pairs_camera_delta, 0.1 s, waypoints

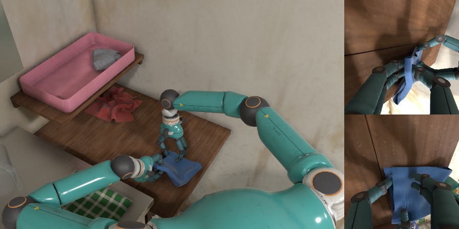R 1 153 1308, 3 88 48, 85 23 -48, 40, tips 0 -29 145, 12 28 146, -12 28 147. L -50 202 1242, 42 19 89, 40 -92 1, 2, tips 0 23 144, 12 5 145, -12 4 145. Base. Camera 1848, 2 -73 -68

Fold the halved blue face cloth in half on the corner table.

R: position x=+1 y=-2 z=+3 rotation rx=-0.1 ry=+0.4 rz=-0.2 grip=+2 thumb thumb_x=+0 thumb_y=-2 thumb_z=+0 index index_x=+0 index_y=+0 index_z=+0 middle middle_x=+0 middle_y=+0 middle_z=+0 | L: position x=+0 y=+0 z=+0 grip=-2 thumb thumb_x=+0 thumb_y=-10 thumb_z=-3 index index_x=+0 index_y=+6 index_z=-3 middle middle_x=+0 middle_y=+7 middle_z=-4 | base forward=+0 left=+1 turn_left=+0.0
